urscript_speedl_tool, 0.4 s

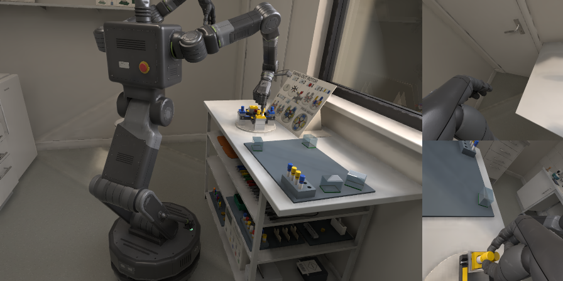R 280 410 1336, 1 100 1, -44 1 -90, 4, tips 15 33 124, 16 59 125, 6 45 62, -10 43 56, -22 42 51. L -10 29 1663, 0 100 0, -41 0 -91, 96, tips 15 12 123, 21 -106 124, 4 -106 125, -13 -107 122, -28 -104 102. Base. Camera 1367, 2 41 91, 100 -4 0

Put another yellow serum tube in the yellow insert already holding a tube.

speedl(in_tool([0.000, 0.000, 0.021, 0.00, 0.00, 0.00]), a=5) # right
rq_move(255) # right
set_thumb([0.000, 0.000, 0.000]) # right
set_index([0.000, 0.000, 0.000]) # right
set_middle([0.000, 0.000, 0.000]) # right
set_ring([0.000, 0.000, 0.000]) # right
set_little([0.000, 0.000, 0.000]) # right
speedl(in_tool([0.000, 0.000, 0.000, 0.00, 0.00, 0.00]), a=5) # left
rq_move(0) # left
set_thumb([0.000, 0.000, 0.000]) # left
set_index([0.000, 0.000, 0.000]) # left
set_middle([0.000, 0.000, 0.000]) # left
set_ring([0.000, 0.000, 0.000]) # left
set_little([0.000, 0.000, 0.000]) # left
set_base([0.000, 0.000, 0.000])
